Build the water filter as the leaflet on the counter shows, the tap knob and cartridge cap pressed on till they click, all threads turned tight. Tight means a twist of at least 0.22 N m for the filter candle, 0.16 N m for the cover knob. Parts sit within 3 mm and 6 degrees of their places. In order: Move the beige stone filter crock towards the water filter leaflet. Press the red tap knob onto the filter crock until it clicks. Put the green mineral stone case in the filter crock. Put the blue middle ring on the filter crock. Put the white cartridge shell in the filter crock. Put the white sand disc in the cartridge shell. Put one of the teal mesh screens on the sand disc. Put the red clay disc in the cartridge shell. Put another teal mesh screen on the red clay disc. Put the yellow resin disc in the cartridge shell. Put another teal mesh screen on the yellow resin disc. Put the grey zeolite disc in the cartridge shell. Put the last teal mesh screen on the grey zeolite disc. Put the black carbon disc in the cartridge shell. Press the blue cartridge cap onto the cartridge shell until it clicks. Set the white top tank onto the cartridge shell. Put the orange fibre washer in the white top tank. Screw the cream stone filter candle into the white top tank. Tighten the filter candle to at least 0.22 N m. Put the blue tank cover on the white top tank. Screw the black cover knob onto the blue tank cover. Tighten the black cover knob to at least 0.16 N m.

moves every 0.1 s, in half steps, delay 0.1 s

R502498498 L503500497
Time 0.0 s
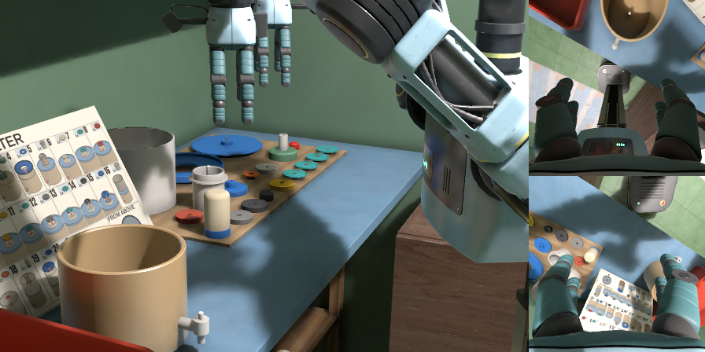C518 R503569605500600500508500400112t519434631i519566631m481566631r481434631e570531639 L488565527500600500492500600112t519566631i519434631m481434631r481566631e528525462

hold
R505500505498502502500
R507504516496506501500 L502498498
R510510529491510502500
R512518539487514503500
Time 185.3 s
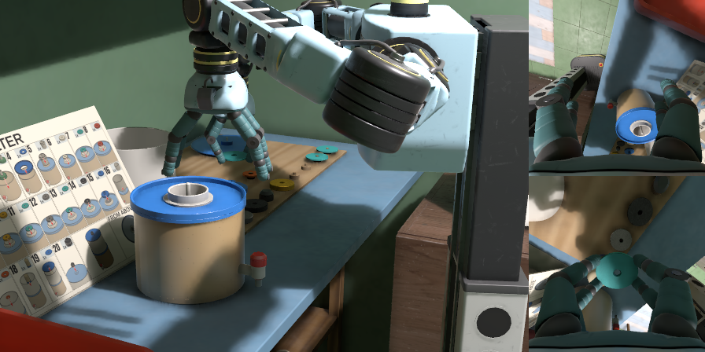C518 R484620648500600501598500518040t519472631i519528631m481528631r481472631e533561710 L483586522500600500401500513112t518566631i519434631m481434631r481566631e529550464

R465462363
R465464363
R465464361
R465464361
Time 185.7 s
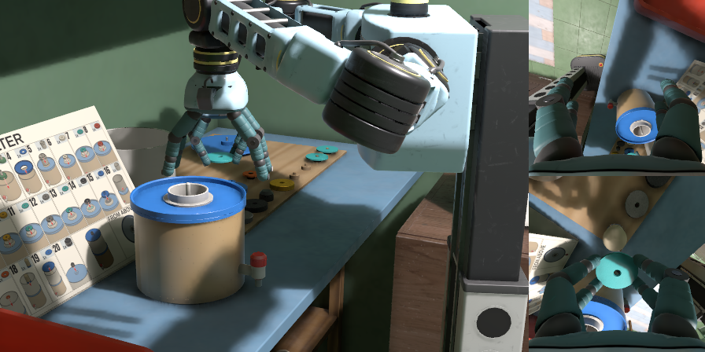C518 R478614626500600501598500518040t519472631i519528631m481528631r481472631e513558697 L483586522500600500401500513112t518566631i519434631m481434631r481566631e529550464

R465466361
R465468361
R467470364
R468474374
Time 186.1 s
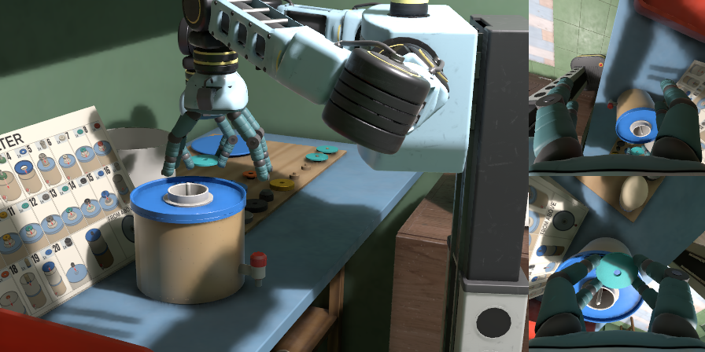C518 R472609604501600501598499518040t519472631i519528631m481528631r481472631e498556678 L483586522500600500401500513112t518566631i519434631m481434631r481566631e530550464

R473478392
R480486422
R488492450
R493496476
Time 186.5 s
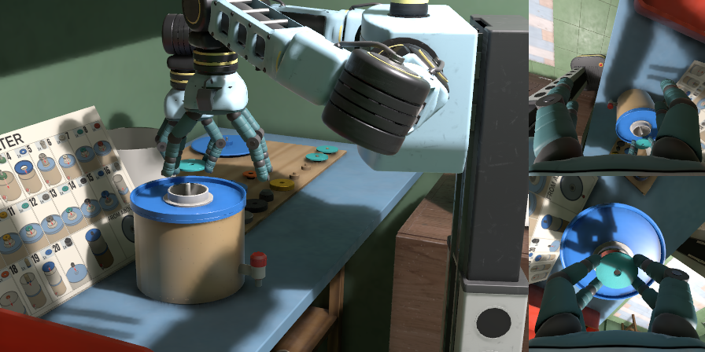C518 R468606587501600501598499518040t519472631i519528631m481528631r481472631e492554660 L483586521500600500401500513112t518566631i519434631m481434631r481566631e530550464

R496498489
hold
hold
hold
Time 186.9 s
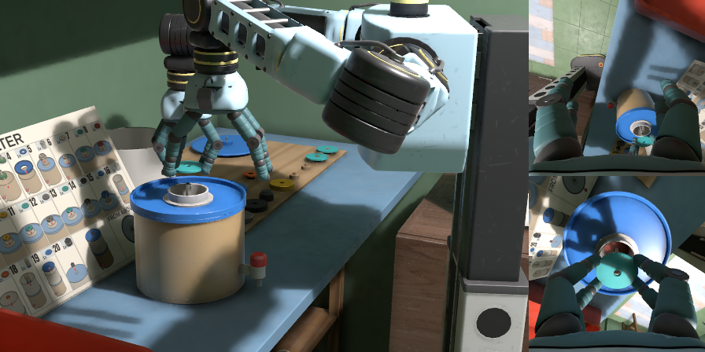C518 R467605584500600500598500518040t519472631i519528631m481528631r481472631e491554657 L483586522500600500401500513112t518566631i519434631m481434631r481566631e529550464

hold
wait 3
R503498505
hold
R503498505
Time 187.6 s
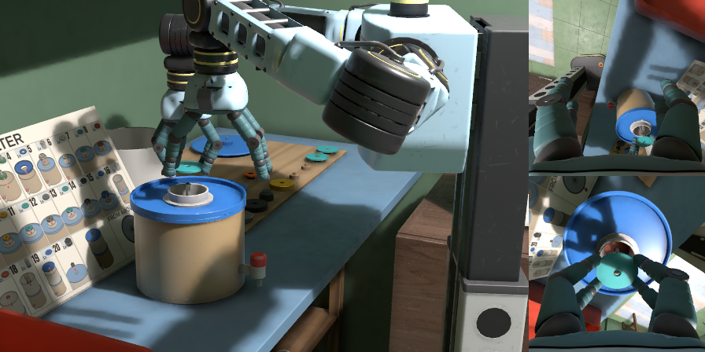C518 R467606584500600500598500518040t519472631i519528631m481528631r481472631e491554657 L483586522500600500401500513112t518566631i519434631m481434631r481566631e530550464

hold
hold
R503522505
R501540504
R501550504
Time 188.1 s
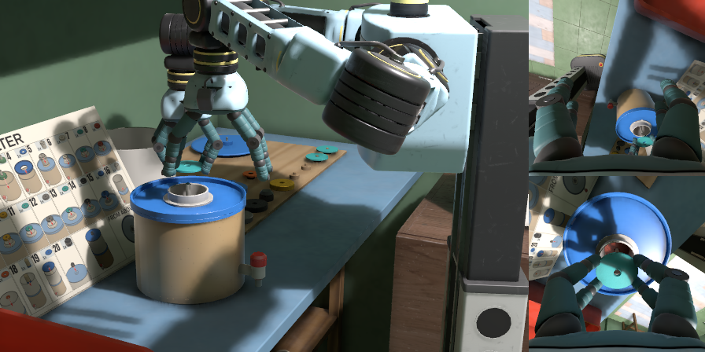C518 R467606585500600500598500518040t519472631i519528631m481528631r481472631e491554657 L483586522500600500401500513112t518566631i519434631m481434631r481566631e530550464

R502542502t500506499i501490498m501490498r501509498
R503526503t500502499i500497499m500497499r500503499
Rt500499500i500501500m500501500r500499500
R503504503t500497500i500503500m500503500r500497500
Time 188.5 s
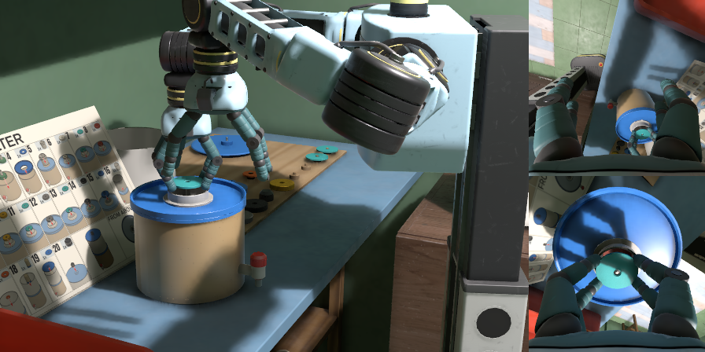C518 R467613585500600500598500518041t519472631i519529631m481529631r481472631e491558658 L483586522500600500401500513112t518566631i519434631m481434631r481566631e530550464

Rt500495500i500505500m500505500r500495500
Ri500504500r500496500
hold
hold
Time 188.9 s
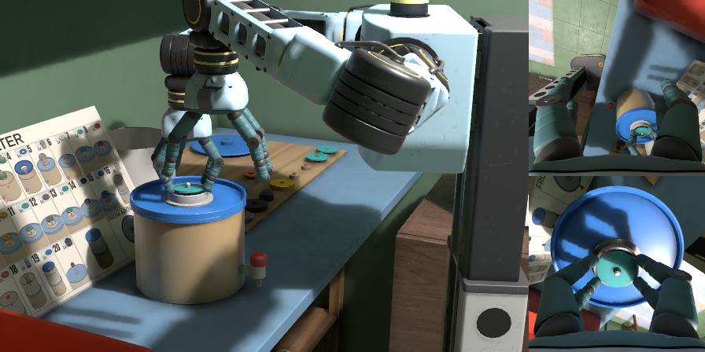C518 R467614585500600500598500518049t519468631i519533631m481532631r481468631e491558658 L483586522500600500401500513112t518566631i519434631m481434631r481566631e530550464

hold
hold
R506474510t500497500i500503500m500503500r500497500
R509454523
R522456558t500497500i500503500r500497500e515472554
